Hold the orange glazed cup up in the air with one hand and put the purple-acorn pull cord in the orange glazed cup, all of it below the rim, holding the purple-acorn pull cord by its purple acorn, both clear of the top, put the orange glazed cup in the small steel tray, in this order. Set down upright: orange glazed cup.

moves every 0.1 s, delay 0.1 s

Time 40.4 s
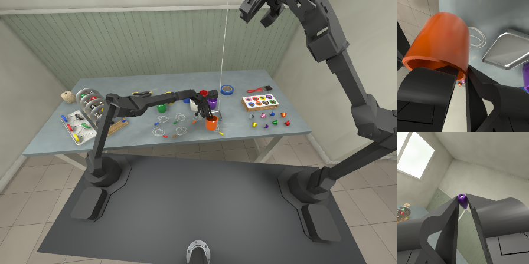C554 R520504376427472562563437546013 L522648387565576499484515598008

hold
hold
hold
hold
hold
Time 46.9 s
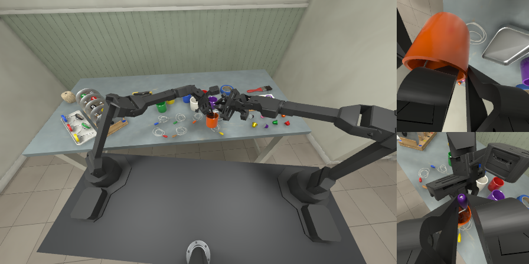C554 R521620380440559554548472583013 L522643388564577498483516597008

hold
hold
hold
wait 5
R501504502
R501514502501500500500
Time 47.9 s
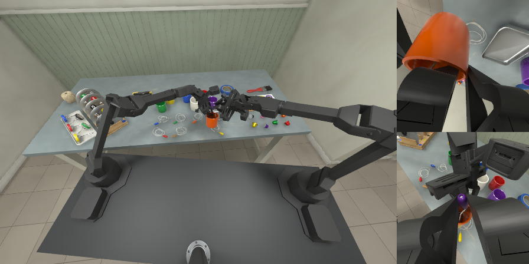C554 R521620380440559554548473583013 L522642388564577498483516597008

R500522501
R498524500
R498522499501499501500
R496519498
R496511498
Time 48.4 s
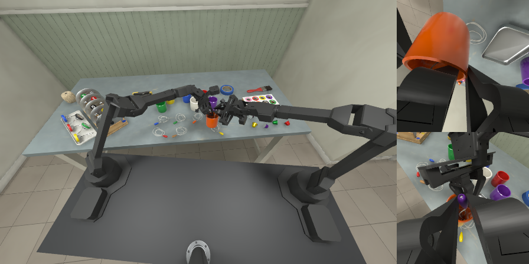C554 R522629380441560553548473584013 L522642388564577498483516597008

R497504499501500502510
R497499499501500502507
hold
R497495499
hold
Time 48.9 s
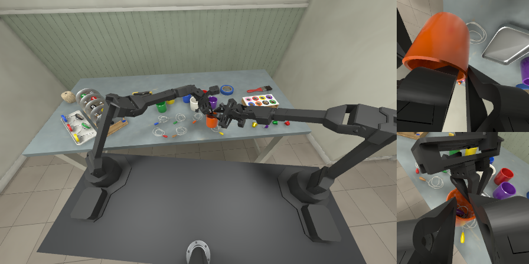C554 R521634379440560553548473584020 L522642388564577498483516597008

hold
hold
hold
hold
hold
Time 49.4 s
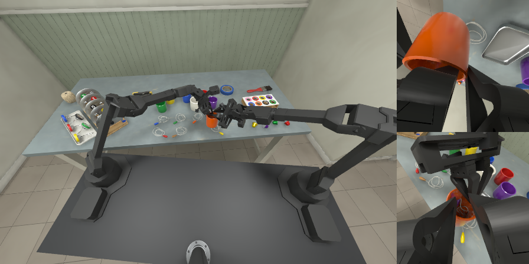C554 R521634379440560553548473584020 L522642388564577498483516597008

hold
hold
hold
hold
hold
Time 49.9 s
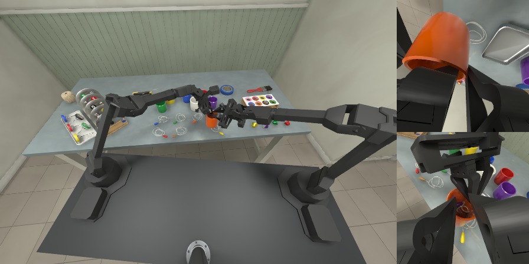C554 R521634379440560553548473584020 L522642388564577498483516597008

hold
hold
hold
hold
hold
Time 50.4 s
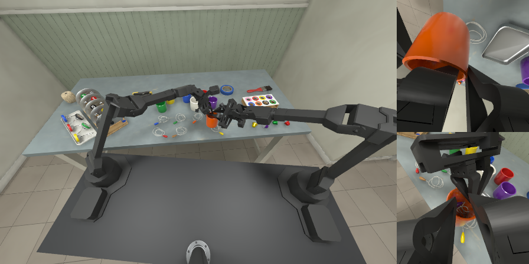C554 R521634379440560553548473584020 L522642388564577498483516597008

hold
hold
hold
hold
hold
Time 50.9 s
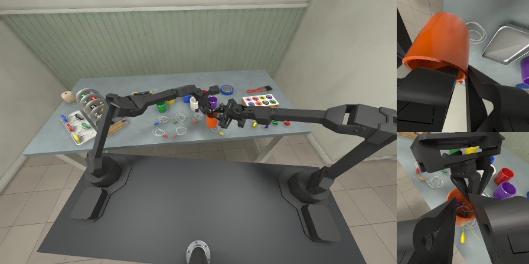C554 R521634379440560553547473584020 L522642388564577498483516597008

hold
hold
hold
hold
hold
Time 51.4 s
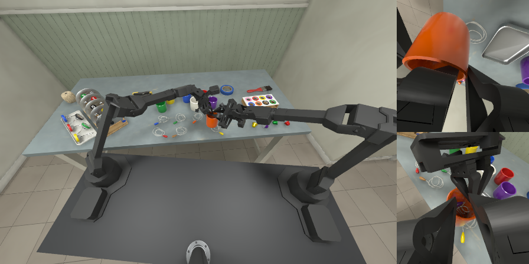C554 R521634379440560553547473584020 L522642388564577498483516597008

hold
hold
hold
hold
hold
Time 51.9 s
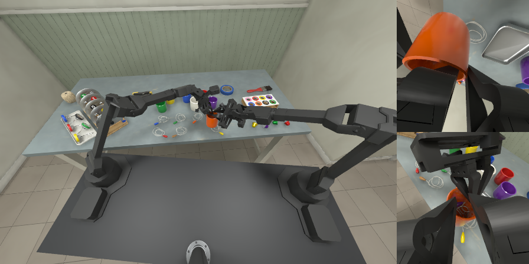C554 R521634379440560553547473584020 L522642388564577498483516597008

R502482495
R508470491
R514458485
R520450480 L504469504504499494500
R526456474 L504474515505494495500
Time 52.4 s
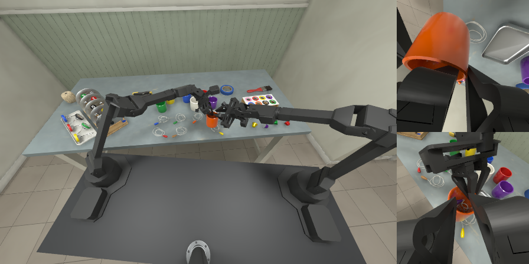C554 R524629377441561553547474584020 L522642388564577498483516597008

R531465470 L504480529507489495500
R529473471 L504483545509483496500
R524480476 L504486558511478497500
R515485484 L503488566512475498500
L503487567513475498500
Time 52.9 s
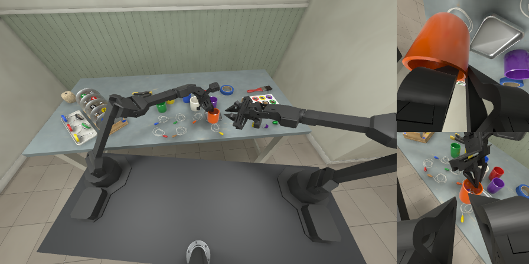C554 R535621367441561553547473584020 L523643399563577515466510594008

L504487565513476498500
L505489559512478498500
L506496547510483498500
L506500534508489498500
L505497521
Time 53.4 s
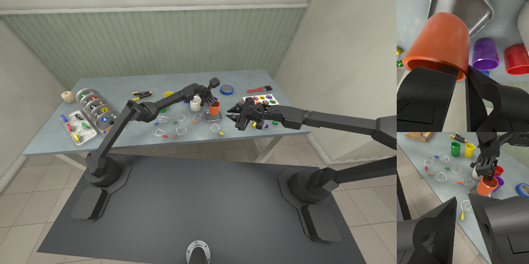C554 R536621366441561553547474584020 L524648420553575540440499580007

L504489513
hold
hold
hold
hold
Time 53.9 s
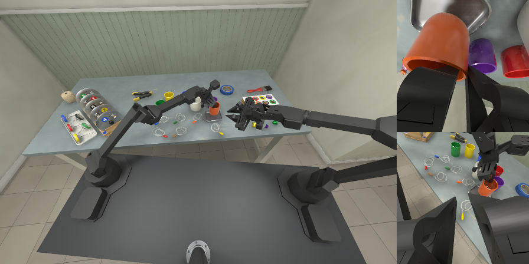C554 R536621366441561553547474584020 L524652423551575543438497578007

hold
L503488501503499497500
L503498497503500498500
L503506494
L504504493
L506496495
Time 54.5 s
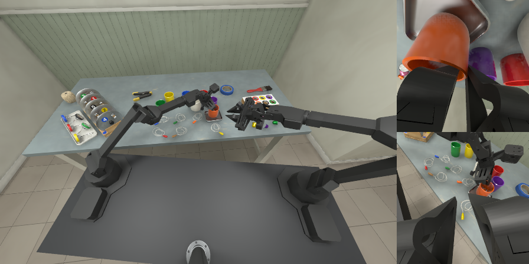C554 R536621366441561553547474584020 L523659422549576543438496578007

L506489498
L505490498
hold
hold
hold
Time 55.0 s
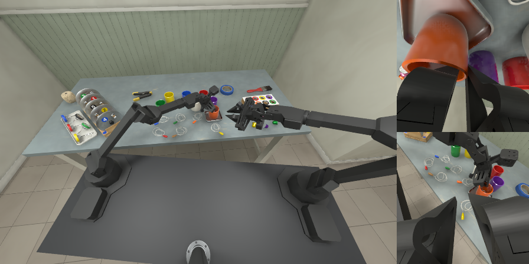C554 R536621366441561553547474584020 L524660422551574545438496578007

hold
L504490497501500499520
hold
hold
hold
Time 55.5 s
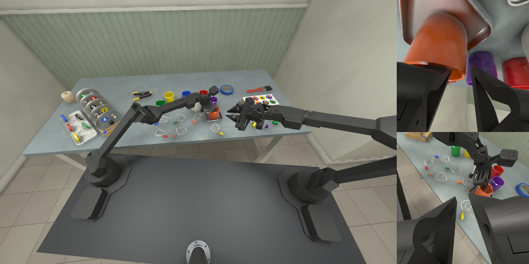C554 R536621366441561553547474584020 L524660422550574545437496578027

L503480497
L501463496
L499449495
L498436493
L496426491
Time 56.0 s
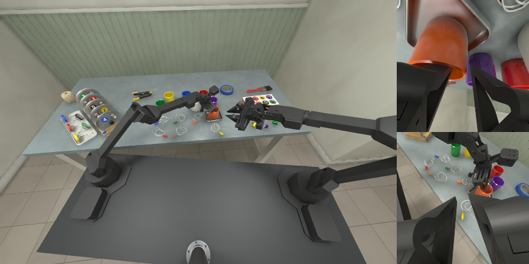C554 R536621366441561553547474584020 L523659421549576543438496578027

L493425488
L488425484
L484424481
L482426479
L483432481
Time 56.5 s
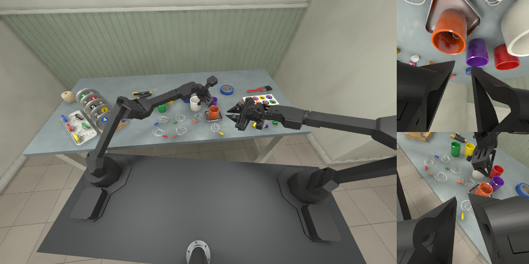C554 R536621366441561553547474584020 L518640416549576543438496578027

L488445484
L494458489
L498468493
hold
hold
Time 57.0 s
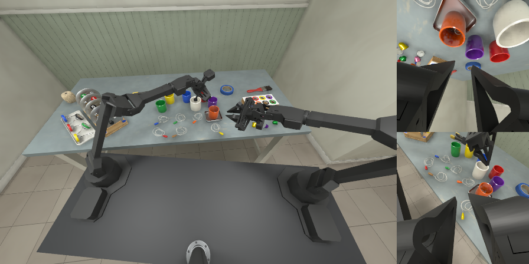C554 R536621366441561553547474584020 L513631412549576543438496578027

hold
hold
hold
hold
hold
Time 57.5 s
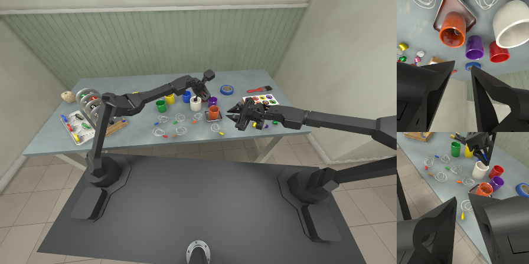C554 R536621366441561553547474584020 L513631412549576543438496578027

hold
